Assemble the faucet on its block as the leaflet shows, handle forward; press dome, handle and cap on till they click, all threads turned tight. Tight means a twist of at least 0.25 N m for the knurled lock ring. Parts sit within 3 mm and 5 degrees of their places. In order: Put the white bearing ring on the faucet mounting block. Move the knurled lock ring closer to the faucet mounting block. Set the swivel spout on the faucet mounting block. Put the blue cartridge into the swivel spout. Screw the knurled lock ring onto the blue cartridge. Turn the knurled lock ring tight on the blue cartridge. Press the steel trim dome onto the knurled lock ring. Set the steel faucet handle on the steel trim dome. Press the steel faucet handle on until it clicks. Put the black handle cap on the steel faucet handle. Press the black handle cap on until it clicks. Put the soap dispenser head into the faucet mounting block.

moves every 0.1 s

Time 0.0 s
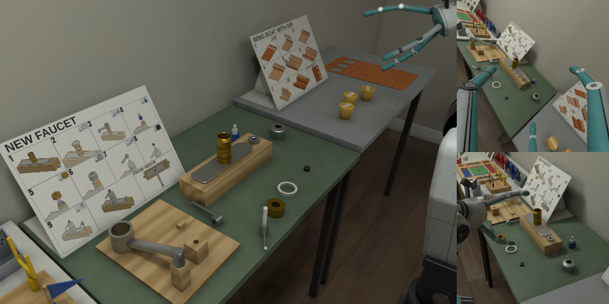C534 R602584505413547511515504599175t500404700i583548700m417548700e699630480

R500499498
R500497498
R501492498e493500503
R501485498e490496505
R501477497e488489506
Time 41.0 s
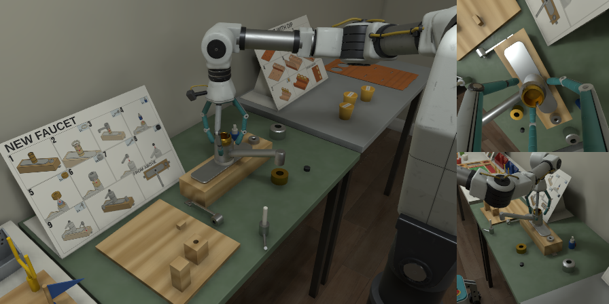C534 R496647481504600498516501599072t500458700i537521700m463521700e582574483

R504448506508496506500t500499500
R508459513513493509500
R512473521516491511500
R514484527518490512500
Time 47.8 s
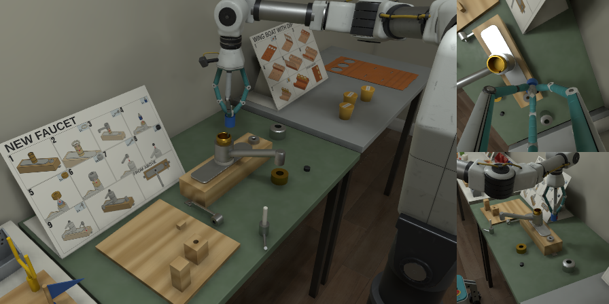C534 R500635507499600501511499599015t500485698i511507699m488507699e589562489

R491458439499526499500
R491468442499525499500t500509497i488492495m512493495
R492479447499522500500t500508498i489493496m511494496
R495492462499516500500t500507498i490493496m510494496
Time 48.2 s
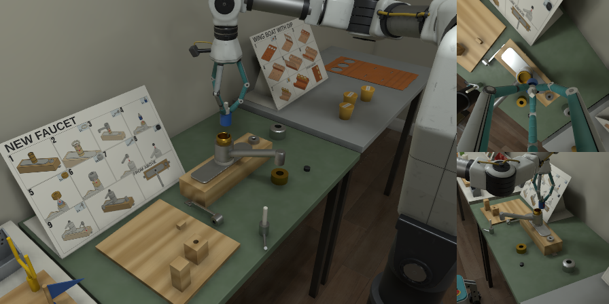C534 R497623488500600500539500592016t500485698i511507699m488507699e586561488

R497502478500510500500
R499505490
hold
R500502498
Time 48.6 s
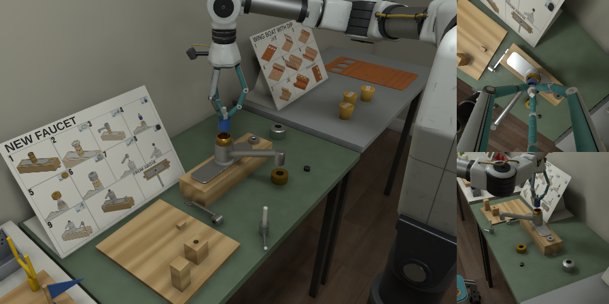C534 R496624481500600500549500587016t500484699i511507699m488507699e585562488

R500500498499500500500
hold
hold
hold
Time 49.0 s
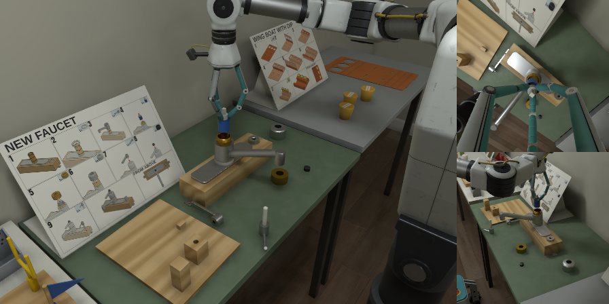C534 R496624481500600499549501587016t500484699i511507699m488507699e585562488

hold
hold
R500499499
hold
R500499499501500500500
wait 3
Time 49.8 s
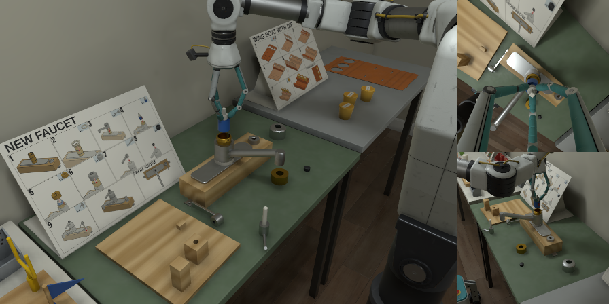C534 R496624481500600500549500587016t500484699i511507699m488507699e585562488

R500506499500498499500
R499512500500497499500
R499515500
R499513500
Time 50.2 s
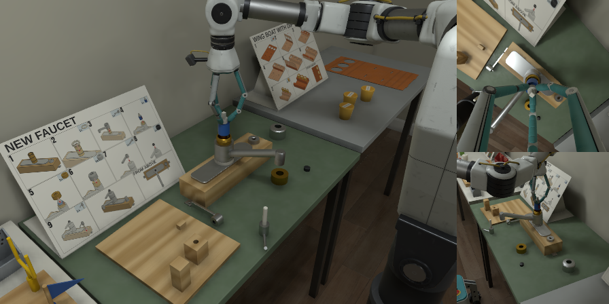C534 R496627482501600500547500588016t500484699i511507699m488507699e584563487

R500510499501499500500
R500509498
R500509498
R500510498
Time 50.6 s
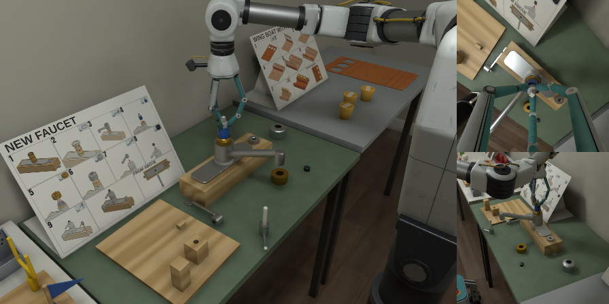C534 R496631482501600500546499589016t500484699i511507699m488507699e584565487

R501510499
R501510499
R500508499
R500505499
